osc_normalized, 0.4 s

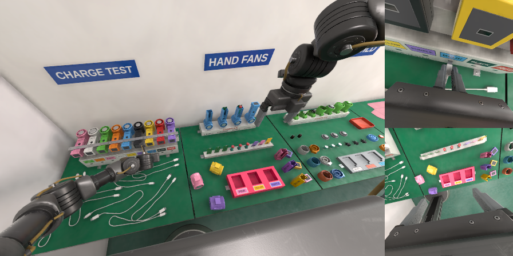R 414 -360 479, 0 0 -100, 0 -100 0, 110. L 602 157 52, 59 0 -81, 1 -100 0, 13. Base. Camera 127 -14 837, 64 -12 -76, -18 -98 0

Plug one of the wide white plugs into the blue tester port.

[0.000, 0.000, 0.000, 0.000, 0.000, 0.000, -1.00, 0.077, -0.001, 0.000, 0.000, -0.008, -0.001, 0.99, 0.000, 0.000, 0.000]
